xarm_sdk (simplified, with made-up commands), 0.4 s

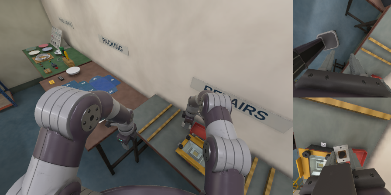R 546 -254 1090, 1 0 -100, 94 -35 1, 41. L 350 100 1202, 1 0 -100, 90 -43 1, 47. Base. Camera 26 1 1834, 72 2 -69, 3 -100 0
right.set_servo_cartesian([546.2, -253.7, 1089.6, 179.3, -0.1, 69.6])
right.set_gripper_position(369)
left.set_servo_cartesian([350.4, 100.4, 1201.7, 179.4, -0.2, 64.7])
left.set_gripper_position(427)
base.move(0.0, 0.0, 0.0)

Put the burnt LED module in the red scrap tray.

right.set_servo_cartesian([546.8, -265.1, 1089.6, 179.4, 0.0, 68.1])
right.set_gripper_position(279)
left.set_servo_cartesian([350.0, 100.6, 1201.8, 179.4, -0.1, 64.7])
